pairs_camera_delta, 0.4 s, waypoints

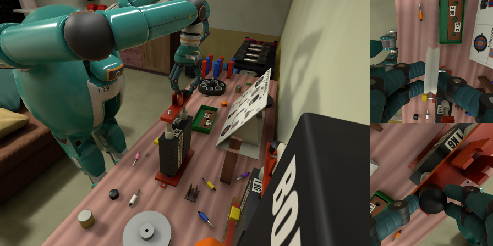R 1 -113 673, -10 86 50, -90 14 -41, 26, tips 0 -22 146, 12 22 147, -12 22 147. L 39 -321 787, -8 79 61, 92 29 -26, 9, tips 0 13 145, 12 -13 146, -12 -13 146. Base. Camera 623, 4 -80 -60

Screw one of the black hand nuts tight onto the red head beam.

R: position x=+0 y=+1 z=+0 rotation rx=-3.2 ry=+36.4 rz=+21.8 grip=-18 thumb thumb_x=+0 thumb_y=+16 thumb_z=-7 index index_x=+0 index_y=-13 index_z=-5 middle middle_x=+0 middle_y=-13 middle_z=-4 | L: position x=+0 y=+0 z=+0 grip=-9 thumb thumb_x=+0 thumb_y=-15 thumb_z=-6 index index_x=+0 index_y=+13 index_z=-5 middle middle_x=+0 middle_y=+11 middle_z=-4 | base forward=+0 left=+0 turn_left=+0.0
